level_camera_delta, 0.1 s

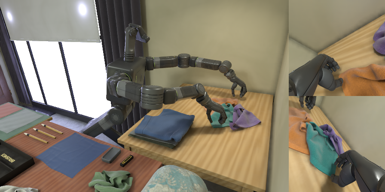R 357 593 963, 6 100 0, 100 -6 -6, 30, tips 15 24 124, 21 70 126, 4 70 125, -13 71 121, -27 73 109. L 615 593 1279, -3 100 1, -95 -3 30, 30, tips 15 -24 124, 21 -70 126, 4 -69 125, -12 -70 122, -27 -72 110. Base. Camera 1413, -3 40 92, 100 7 0

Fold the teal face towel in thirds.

R500502500500500500499t500500500i500500500m500500500r500500500l500500500 L500503500500500500501t500500500i500500500m500499500r500500500l500499500 B500500500
